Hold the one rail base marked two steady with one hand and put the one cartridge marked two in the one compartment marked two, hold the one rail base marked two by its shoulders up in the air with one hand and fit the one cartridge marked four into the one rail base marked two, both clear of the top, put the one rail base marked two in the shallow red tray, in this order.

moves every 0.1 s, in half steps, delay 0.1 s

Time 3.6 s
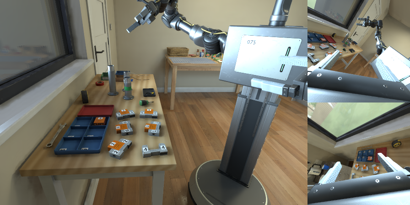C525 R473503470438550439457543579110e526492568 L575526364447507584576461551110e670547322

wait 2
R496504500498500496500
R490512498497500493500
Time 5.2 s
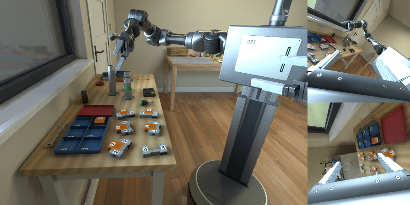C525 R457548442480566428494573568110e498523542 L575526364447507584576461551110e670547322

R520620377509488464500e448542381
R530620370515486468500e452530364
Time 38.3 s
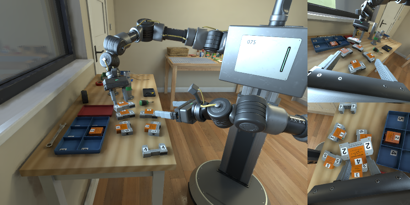C525 R458591438526586457412502453045e487510509 L513575400426526562564500577102e626565349

R404518555509536507500
R403516554509536507500
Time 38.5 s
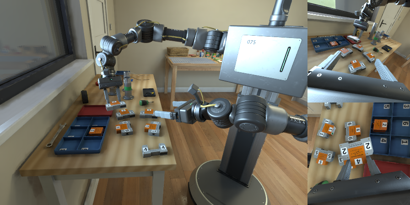C525 R448593444519588457407502464045e487511508 L512575400426526562564500577102e625565349

R401518554509536505500
R403520554509534505500
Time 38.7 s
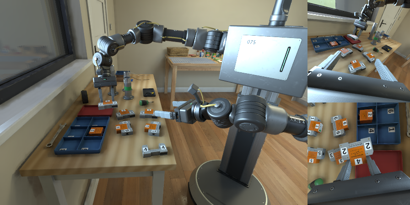C525 R438594449512590457403502477045e486513506 L513575400426526562564500577102e625565349

R420532547509528505500
R449546528506518504500
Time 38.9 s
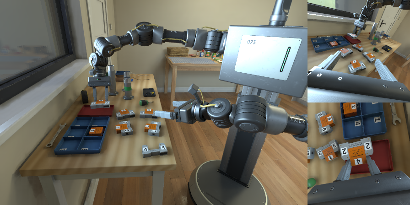C525 R429597455506591459401501487045e486516502 L512575400426526562564500577102e625565349

R477552512503510503500
R493544503
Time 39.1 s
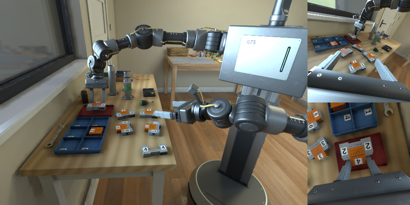C525 R426603456504592461400500491045e486520499 L512575400426526562564500577102e625565349

R500526500
R502510499
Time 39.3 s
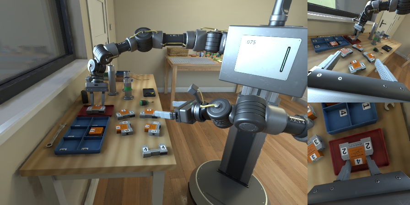C525 R426606456503592461400500491045e486522499 L512575400426526562564500577102e625565349

R502502499
hold
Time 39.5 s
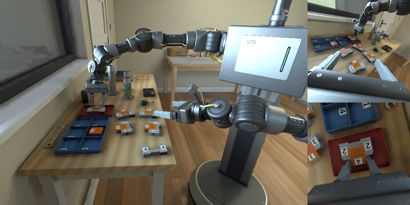C525 R426607456503592460400500491045e486522499 L512575400426526562564500577102e625565349

hold
R500500500500500500513
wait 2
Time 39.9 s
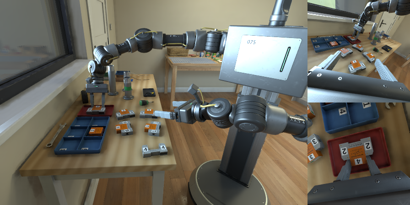C525 R426607456503592461400500491046e486522499 L512575400426526562564500577102e625565349

hold
R500496500
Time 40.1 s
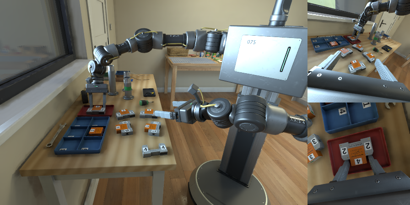C525 R426607456503592460400500491058e486522499 L513575400426526562564500577102e625565349

R501482502
R500464504
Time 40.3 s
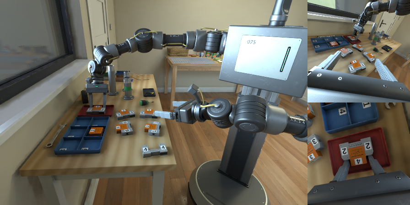C525 R426606456503592461400500491058e486521499 L512575400426526562564500577102e625565349

R500442511
R501424517e499462513
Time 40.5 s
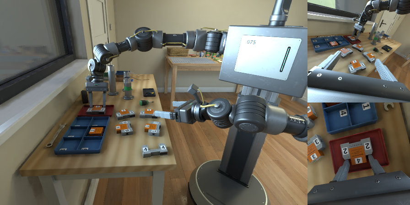C525 R426602457503592460400500491058e486518500 L512575400426526562564500577102e625565349

R500416522e503458512
R500420522e502458510
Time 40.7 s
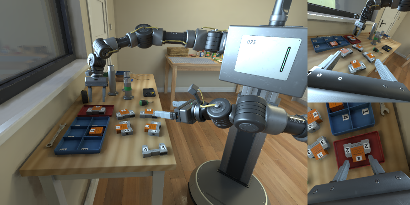C525 R425594459503592460400499492058e486514502 L513575400426526562564500577102e625565349

R501436517
R501456513
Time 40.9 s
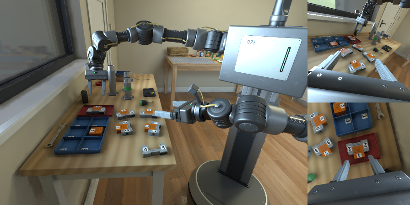C525 R425586461503592460400499492058e487510503 L512575400426526562564500577102e625565349

R500478504
hold
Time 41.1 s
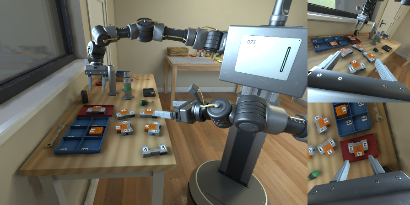C525 R425582462503592460400499491058e487508503 L513575400426526562564500577102e625565349

R500500500
hold
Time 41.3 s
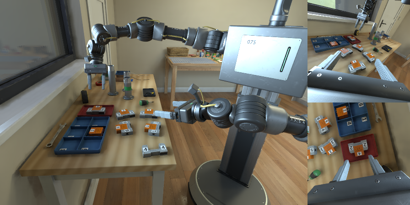C525 R425582462503592460400500491058e487508502 L512575400426526562564500577102e625565349

hold
hold
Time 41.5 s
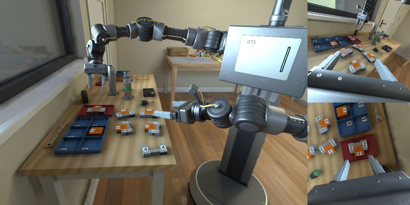C525 R425582462503592460400500491058e487508502 L512575400426526562564500577102e625565349

hold
hold
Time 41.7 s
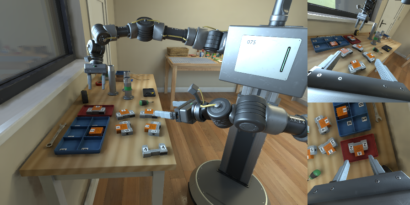C525 R425582462503592460400500491058e487508502 L513575400426526562564500577102e625565349

hold
hold
